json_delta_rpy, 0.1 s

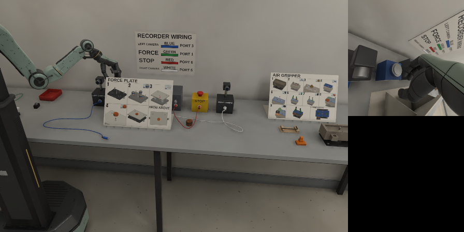R 381 -501 1040, -29 -24 -93, 74 -66 -7, 39, tips 20 27 149, 31 86 150, 8 86 150, -13 49 80. Base. Camera -1243 -957 1720, 86 3 -51, 3 -100 0

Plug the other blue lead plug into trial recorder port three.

{"arm": {"position": {"x": 0.1, "y": -14.3, "z": 9.1}, "rotation": {"roll": -0.9, "pitch": 1.6, "yaw": 3.6}, "grip": 0.35}}
